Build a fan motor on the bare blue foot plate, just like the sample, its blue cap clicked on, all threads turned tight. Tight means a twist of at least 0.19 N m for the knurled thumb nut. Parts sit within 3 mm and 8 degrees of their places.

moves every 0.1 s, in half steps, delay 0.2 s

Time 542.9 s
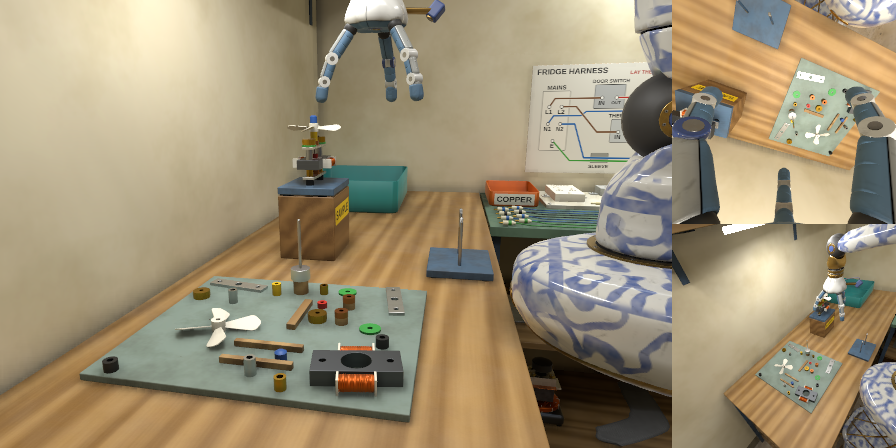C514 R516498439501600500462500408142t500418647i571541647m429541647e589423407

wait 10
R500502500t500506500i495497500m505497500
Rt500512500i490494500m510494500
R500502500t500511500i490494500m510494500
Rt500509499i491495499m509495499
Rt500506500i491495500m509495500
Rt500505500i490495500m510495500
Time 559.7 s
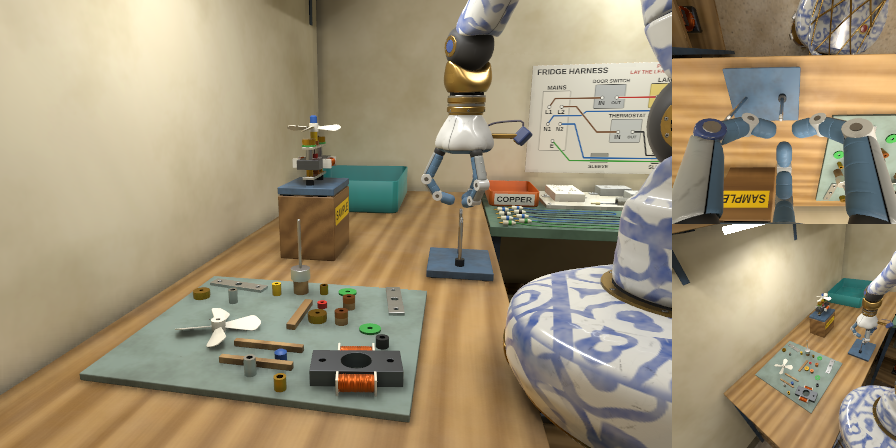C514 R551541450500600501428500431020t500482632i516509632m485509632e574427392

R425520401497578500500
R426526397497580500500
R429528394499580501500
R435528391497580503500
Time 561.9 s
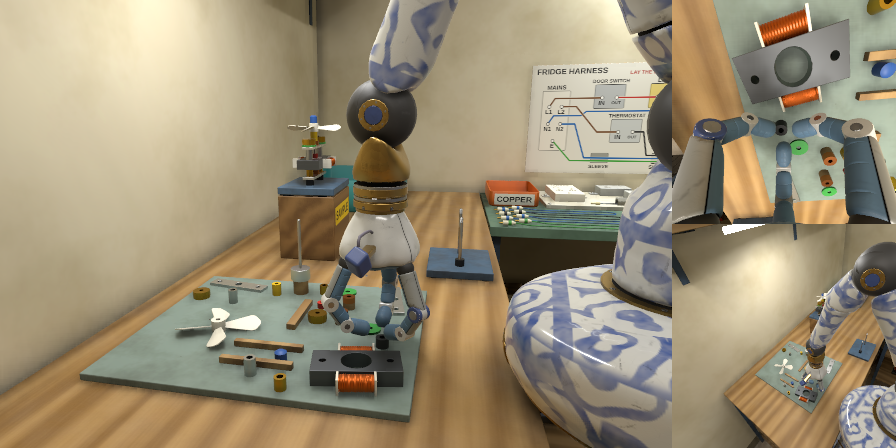C514 R513567382500600500434500575021t500481633i516509632m484509633e548431372

R503518503
R500510500
hold
hold
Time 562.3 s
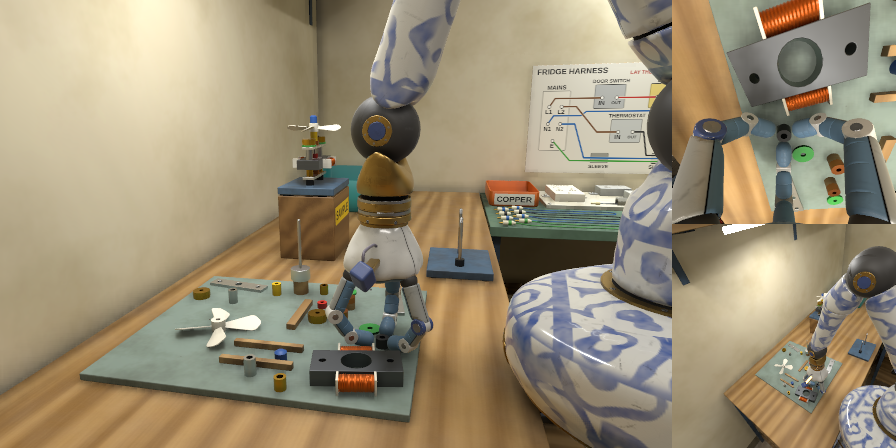C514 R514571383500600500434500575021t500481633i516509632m484509633e545434373

hold
Rt500505500i496498500m505498500
hold
Rt500505500i496498500m505497500
Rt500504500i496497500m505497500
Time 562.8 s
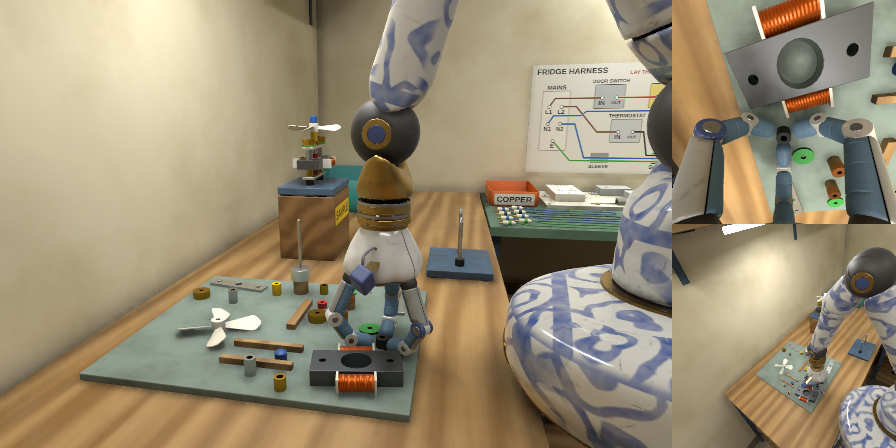C514 R514572383500600500434500575020t500482633i516509632m484509633e544434373

Rt500501499i498499499m502499498
Rt500503497i495497496m506497495
Rt500506495i491495493m509495492
Ri491495493
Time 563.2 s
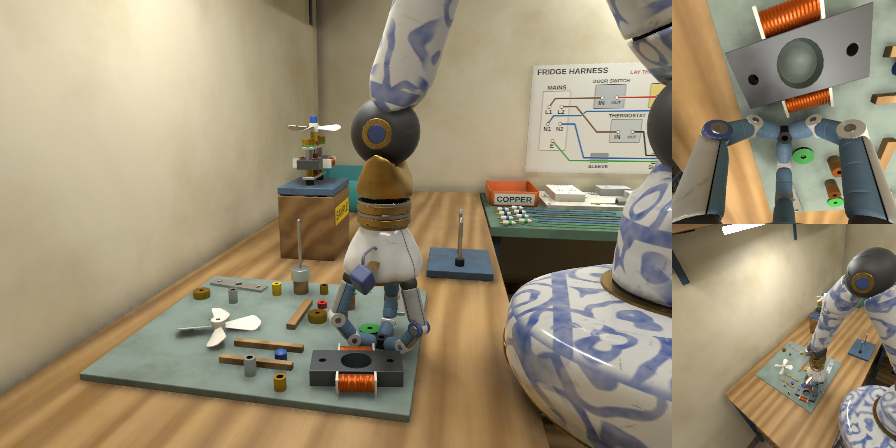C514 R514572383500600500434500575012t500486633i513507633m488507634e545434373

Rm509495494
hold
hold
R504484507
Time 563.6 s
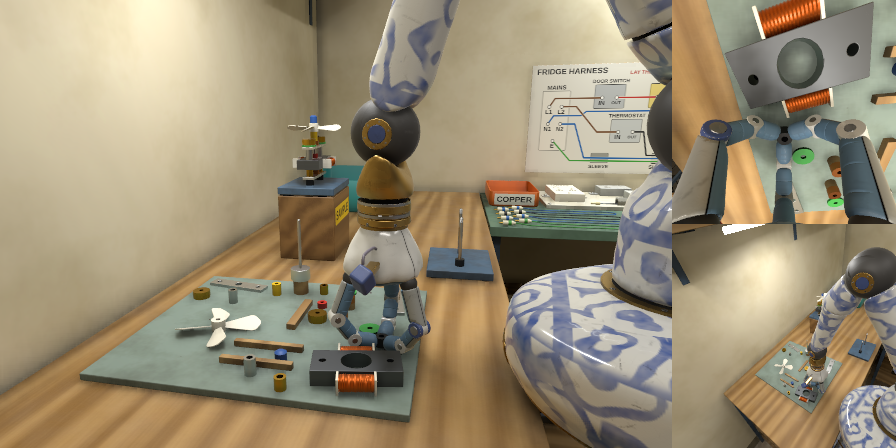C514 R514572383500600500434500575010t500487632i512507632m489506632e544434373

R508466520500502500500
R519450550500504500500
R532442582500508500500
R544448606500510500500
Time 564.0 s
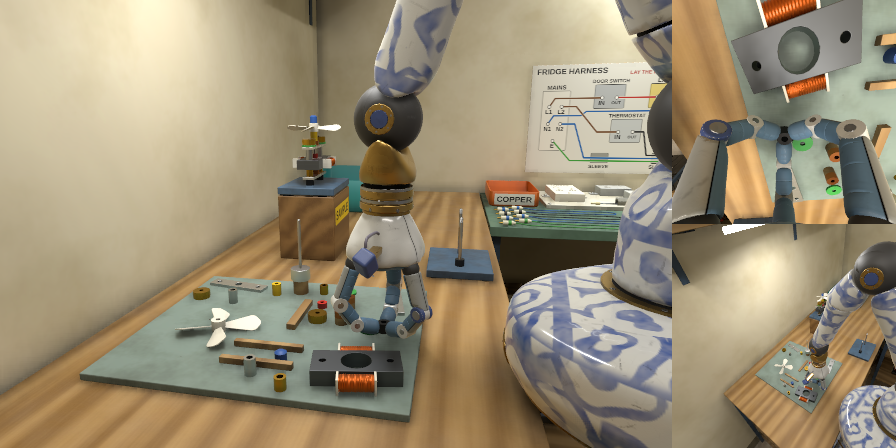C514 R515567386500600500434500576010t500487632i512507632m489506632e548432373

R552460621501510499500
R555466624501512499500
R557464624501512499500
R560464624501510499500
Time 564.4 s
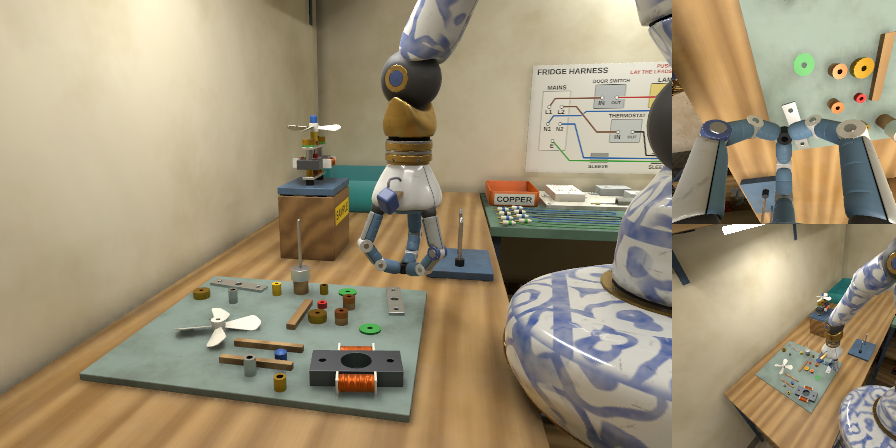C514 R525556410499600500440500580010t500487632i512507632m489506632e561427379

R562466623500510497500
R566466621500512497500
R567466620501512499500
R568466614501512499500
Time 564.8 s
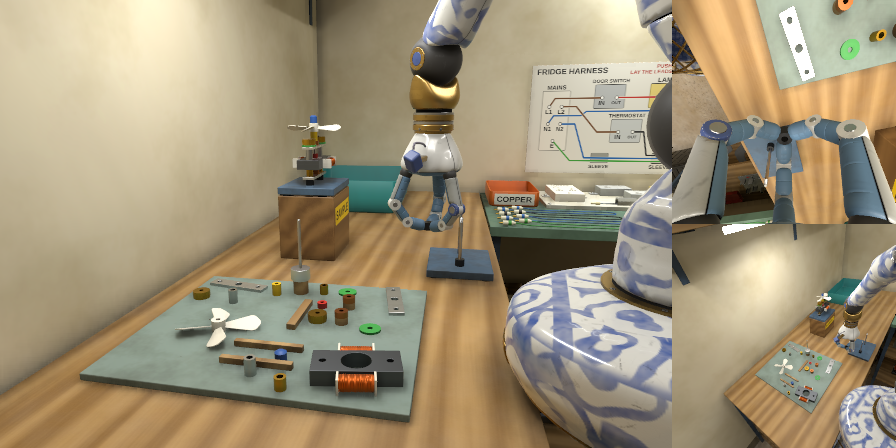C514 R538548436500600499447501585010t500487632i512507632m489506632e566427386

R564472607503510497500
R555486588503508497500
R544500568
R528510545503502500500
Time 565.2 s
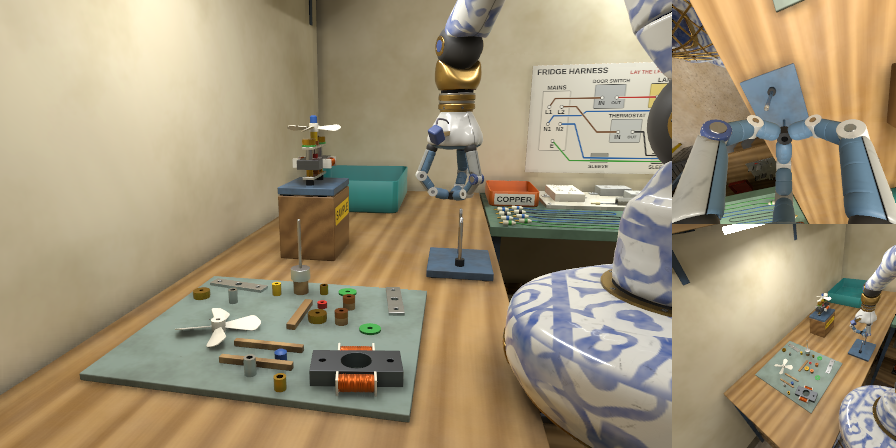C514 R552542460500600499454501589010t500487632i512507632m489506632e568430396

R515514525
R507510510
hold
hold
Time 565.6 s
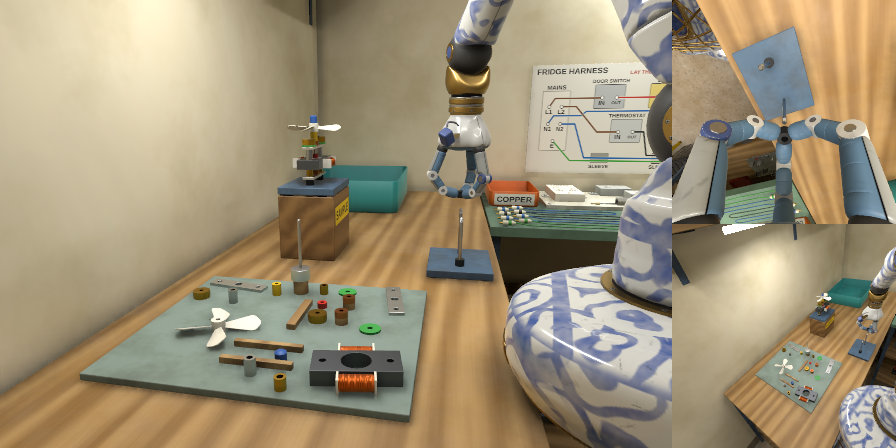C514 R558544469500600500455500589010t500487632i512507632m489506632e568433403

hold
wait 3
R499502499
R499506499
R499510499
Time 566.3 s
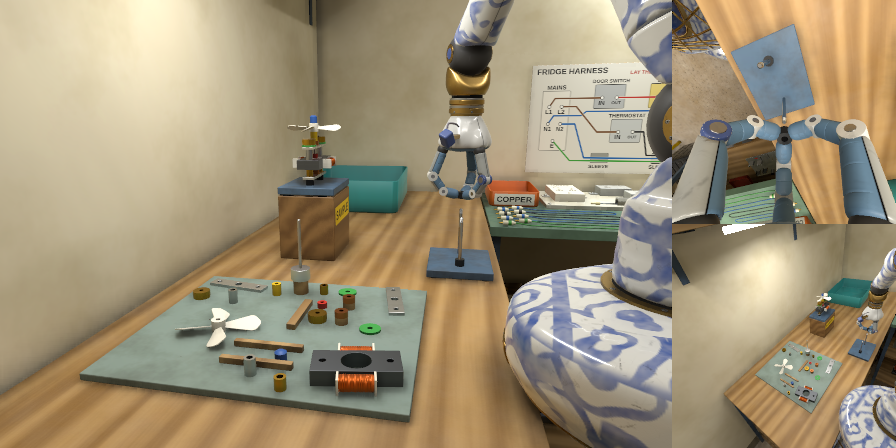C514 R558544469500600500455500589010t500487632i512507632m489506632e568433403

R500512500
R501512499
R501510499
R500510500
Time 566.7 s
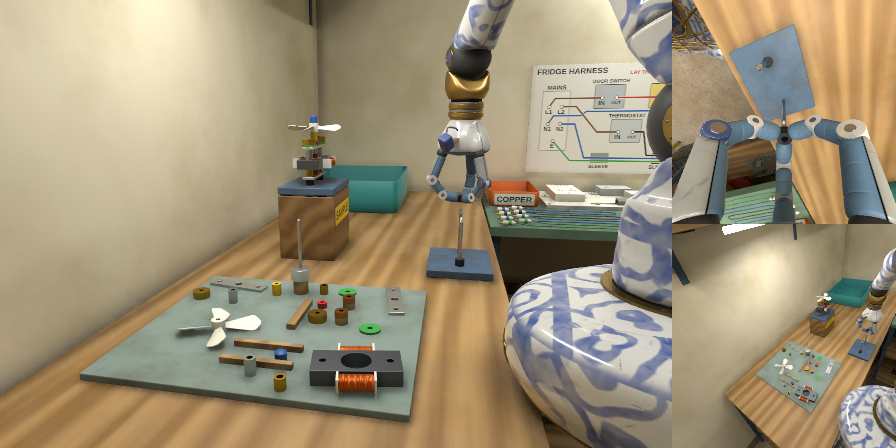C514 R557546469500600500455500589010t500487632i512507632m489506632e567434404

R499512501
R500512500
R500510500
R500498500
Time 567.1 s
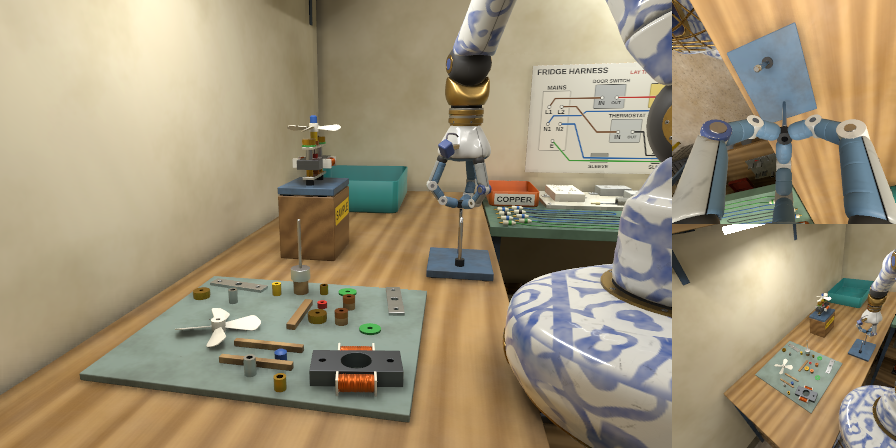C514 R557549469500600500455500589010t500487632i512507632m489506632e567435405

hold
hold
R500500500i491495494m509497494
hold
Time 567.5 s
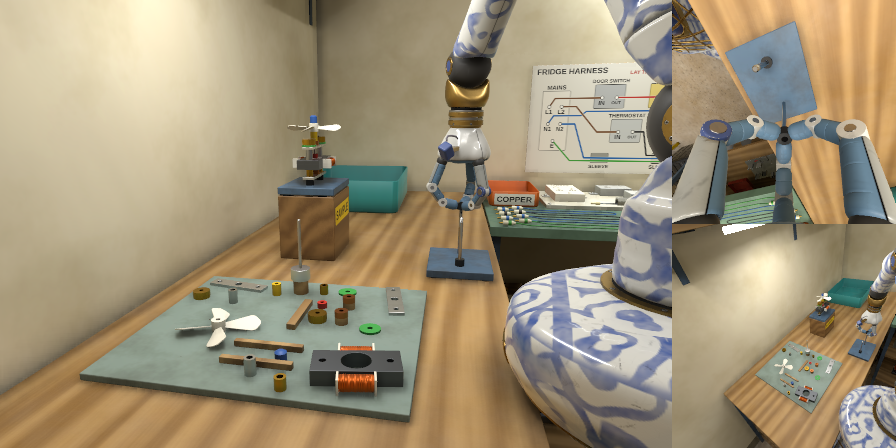C514 R557549469500600500455500589010t500487632i512507632m489506632e567435406

hold
hold
R499504499
R499508499
